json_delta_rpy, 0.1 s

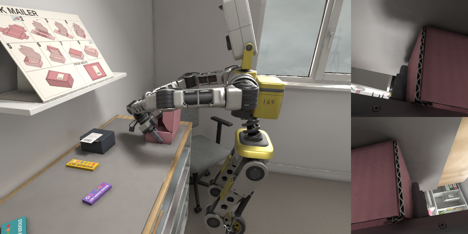R 417 -107 38, -66 -1 -75, 2 -100 0, 10. L 418 103 36, -65 1 -76, 0 -100 -1, 9. Base. Camera 136 1031 543, 20 -91 -37, -98 -22 1

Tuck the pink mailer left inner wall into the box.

{"right": {"position": {"x": -0.3, "y": -0.1, "z": -0.5}, "grip": 0.07}, "left": {"grip": 0.04}}
